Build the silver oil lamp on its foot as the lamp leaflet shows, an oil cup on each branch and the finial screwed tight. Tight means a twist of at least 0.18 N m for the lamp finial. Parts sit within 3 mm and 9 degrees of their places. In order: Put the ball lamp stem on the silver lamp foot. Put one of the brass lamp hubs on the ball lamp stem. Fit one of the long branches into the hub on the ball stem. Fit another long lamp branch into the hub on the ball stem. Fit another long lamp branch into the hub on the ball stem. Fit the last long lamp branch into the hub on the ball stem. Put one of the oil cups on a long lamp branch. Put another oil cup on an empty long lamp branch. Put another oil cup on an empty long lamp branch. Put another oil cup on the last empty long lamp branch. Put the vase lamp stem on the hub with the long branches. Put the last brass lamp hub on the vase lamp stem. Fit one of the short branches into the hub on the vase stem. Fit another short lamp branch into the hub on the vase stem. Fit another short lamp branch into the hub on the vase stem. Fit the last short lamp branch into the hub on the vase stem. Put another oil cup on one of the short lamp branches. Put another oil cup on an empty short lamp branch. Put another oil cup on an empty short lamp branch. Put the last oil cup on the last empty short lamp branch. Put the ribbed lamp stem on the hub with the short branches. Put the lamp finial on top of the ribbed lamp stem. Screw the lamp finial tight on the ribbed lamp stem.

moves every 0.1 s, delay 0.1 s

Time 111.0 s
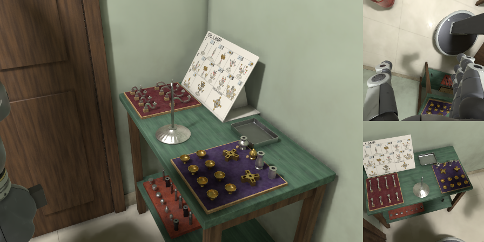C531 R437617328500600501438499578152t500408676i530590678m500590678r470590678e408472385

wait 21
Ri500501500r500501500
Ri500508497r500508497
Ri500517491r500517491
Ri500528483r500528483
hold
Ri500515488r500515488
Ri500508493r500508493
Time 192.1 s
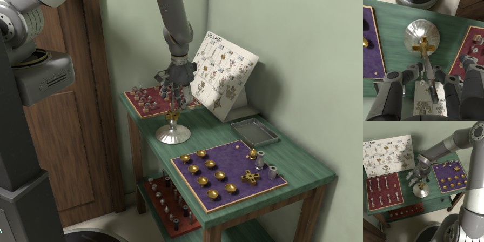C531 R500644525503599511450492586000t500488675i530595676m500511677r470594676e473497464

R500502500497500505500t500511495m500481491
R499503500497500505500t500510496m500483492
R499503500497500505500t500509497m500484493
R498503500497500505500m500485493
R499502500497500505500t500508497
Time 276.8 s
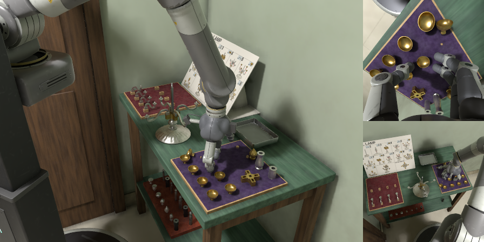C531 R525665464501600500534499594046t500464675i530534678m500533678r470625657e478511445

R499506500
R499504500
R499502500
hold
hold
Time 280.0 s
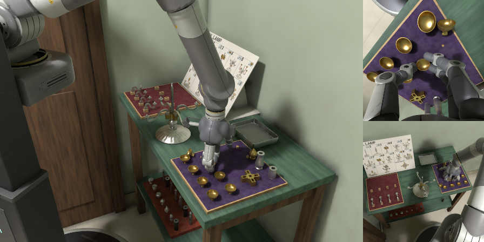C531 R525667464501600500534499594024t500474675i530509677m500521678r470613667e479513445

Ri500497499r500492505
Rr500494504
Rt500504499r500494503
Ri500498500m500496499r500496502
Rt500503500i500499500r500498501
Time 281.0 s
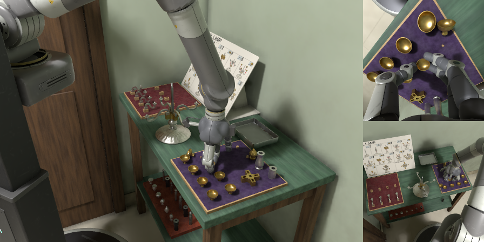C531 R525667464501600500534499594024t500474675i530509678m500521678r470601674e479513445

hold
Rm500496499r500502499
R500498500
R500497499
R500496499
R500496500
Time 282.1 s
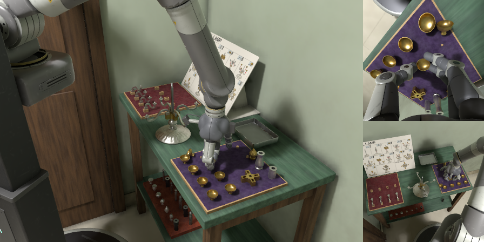C531 R525664463501600500534499594024t500474675i530509678m500522678r470604671e478510445

R500495500
hold
hold
hold
R500492502
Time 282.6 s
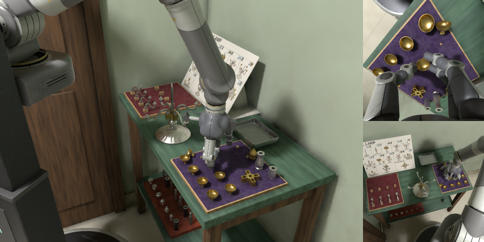C531 R525662464501600500534499594024t500474675i530509678m500522678r470605671e477509444

R500483504
R500476511500501501500
R499474518500502501500e492483505
R498474524500503500500e492483509
R496477528500503500500
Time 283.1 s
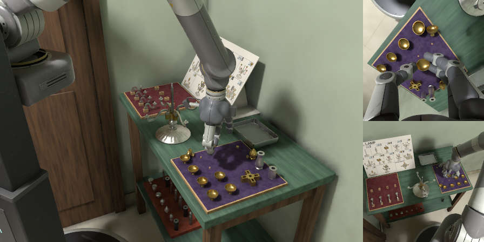C531 R525651470500600501536499593024t500474675i530509678m500522678r470605671e474502446

R495478530500503501500
R497478531500503501500
R498479530500504500500
R498480530500504500500
R497484532500504501500
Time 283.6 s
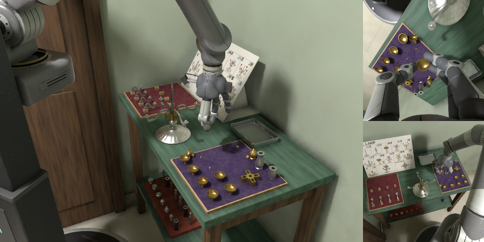C531 R523639486501600500543499590024t500474675i530509678m500522678r470605671e470494455

R497489535501505501500
R497490536500506500500
R497488536500505500500
R497488536500505500500
R498490535500506500500
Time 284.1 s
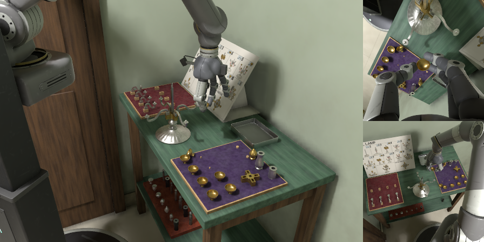C531 R521631507500600500552500585024t500474675i530509678m500522678r470605671e468490468

R499490536500505500500
R497489537501505500500
R492491535501506500500e497499516
R487494532500506500500e496499517
R483497531500506500500e494498519
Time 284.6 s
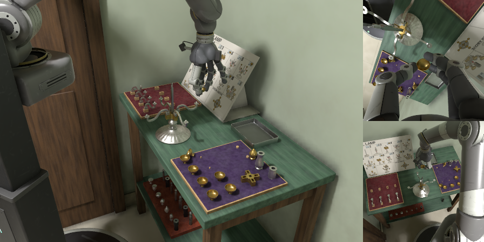C531 R519627525500600501560499580024t500474675i530509678m500522678r470605671e466490477

R479499531500506500500e493497519
R476501529500507500500
R475502527500507500500
R473503522500506500500
R470504517500505500500
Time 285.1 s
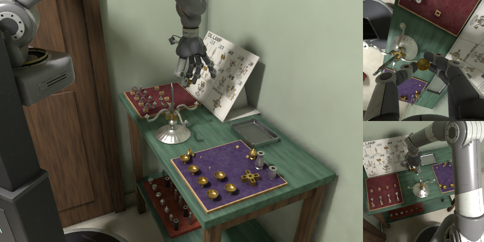C531 R507627541500600500570500571024t500474675i530509678m500522678r470605671e462488488

R467504512501505500500
R465505508501505500500
R466507504500505500500
R469509500500504500500
R474511494500503501500
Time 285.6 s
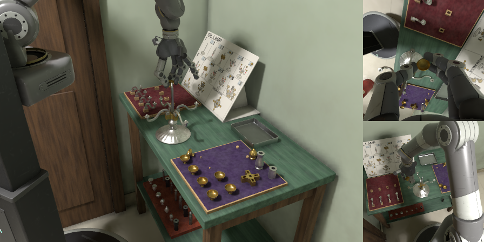C531 R488631546501600501577499564024t500474675i530509678m500522678r470605671e455484495

R480512490
R489512493
R496511498500500500500
R499507500
hold
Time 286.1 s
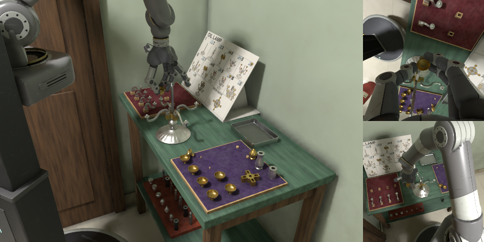C531 R481637544500600501578500562024t500474675i530509678m500522678r470605671e454484498

hold
hold
hold
R500501500
R499502499
R499504499
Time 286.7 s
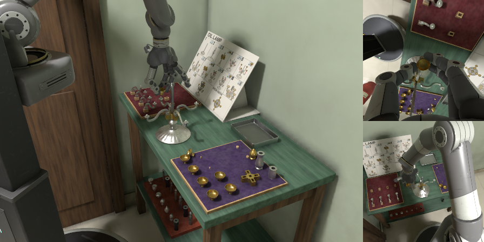C531 R481637543500600501578500562024t500474675i530509678m500522678r470605671e454485498

R499504500
R499503500e503502499
R499502499
hold
R500500500
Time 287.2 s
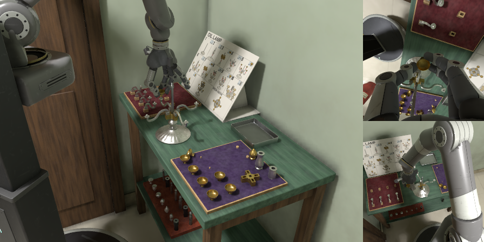C531 R481639543500600501578500562024t500474675i530509678m500522678r470605671e456486498

hold
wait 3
R499501500
hold
R500501500
R500501500
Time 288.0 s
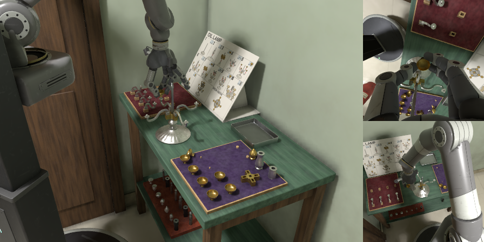C531 R481639543500600501578500562024t500474675i530509678m500522678r470605671e456486498

R500502500
hold
R501501500
R501501499
R500501499
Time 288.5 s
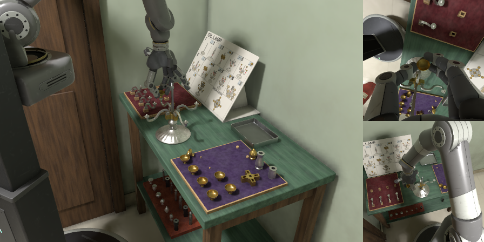C531 R481640543500600501578500562024t500474675i530509678m500522678r470605671e456486499

R500501500
R500502500
hold
R500501500
hold
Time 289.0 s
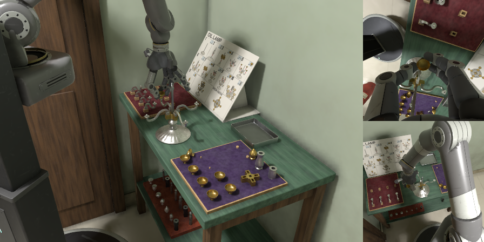C531 R481641543500600501578500562024t500474675i530509678m500522678r470605671e456487499

R500501500
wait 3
R500500500
hold
R500501500
hold
hold
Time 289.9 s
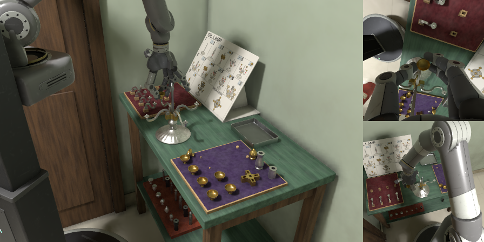C531 R481642543500600501578500562024t500474675i530509678m500522678r470605671e457487499

hold
Rt500502500i500499500m500498500
Rt500499500i500499500m500499500
Rt500498500i500502500m500501500
Rt500497500i500503500m500503500
Rt500496500i500505500m500504500
Rt500492500i500513500m500508500r500506497
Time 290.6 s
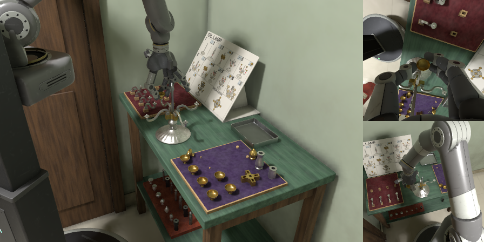C531 R481642543500600501578500562028t500472676i530510678m500523678r470605671e457487499

Rt500490500i500522500m500509500r500512492
Rt500494500r500514491
Rt500499500r500512491
Rt500501500r500508494
hold
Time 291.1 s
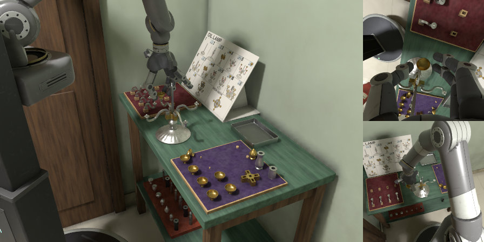C531 R481642543500600501578500562046t500463676i530532678m500533678r470621661e457487499

Rr500504497
hold
hold
R500491500
R500480500r500501499
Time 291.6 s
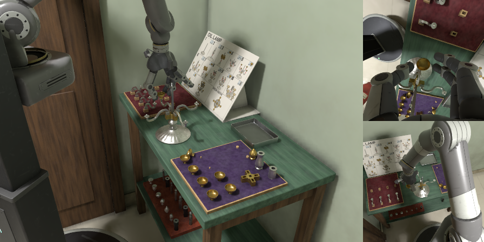C531 R481641543500600501578500562046t500464676i530533678m500533678r470624658e457487499

R499469498500497500500
R497463496499494500500
R497460495499491499500r500502498
R496461494499488500500
R498472488500486500500
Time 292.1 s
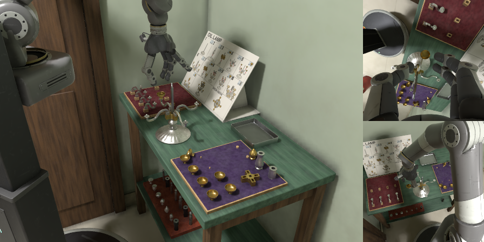C531 R480623541501600500571499571046t500464676i530534678m500533678r470623659e448477492

R501483483500484501500
R502489481499484501500
R501490482499484501500
R500489481500483500500
R501488479500483500500
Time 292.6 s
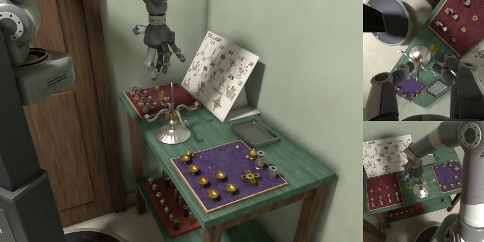C531 R480614532501600500546499589046t500464676i530534678m500533678r470623659e443470481

R501490478500483501500e494494480
R501493479499484501500e496496481
R503497478499484500500
R505498477500483500500
R506499477500483500500
